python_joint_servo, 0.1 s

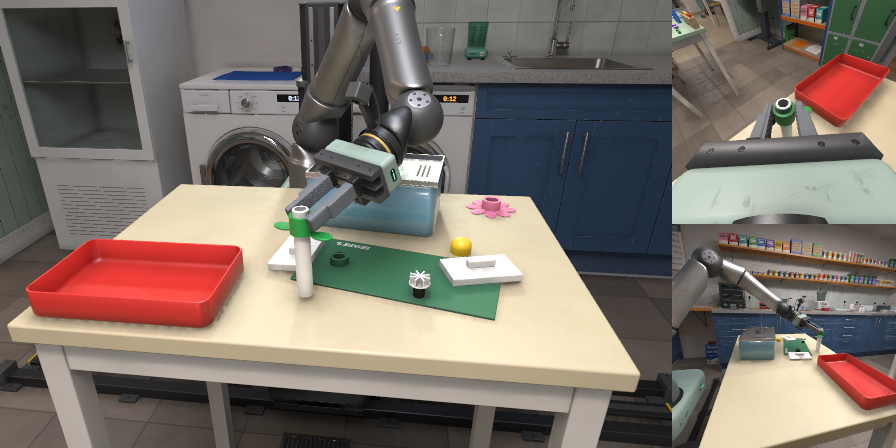R joints -45 32 -27 95 -71 47 114, 682 105 119, 70 -59 -40, -64 -77 0, 30. Torso joints 321. Camera 1230 224 360, -90 -13 -41, -14 99 -1
arm.servo_j([-0.791, 0.563, -0.463, 1.653, -1.234, 0.828, 1.992])
arm.gripper.move(0.030)
torso.move(0.321)

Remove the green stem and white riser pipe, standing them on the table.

arm.servo_j([-0.787, 0.575, -0.462, 1.644, -1.233, 0.825, 1.994])
arm.gripper.move(0.020)
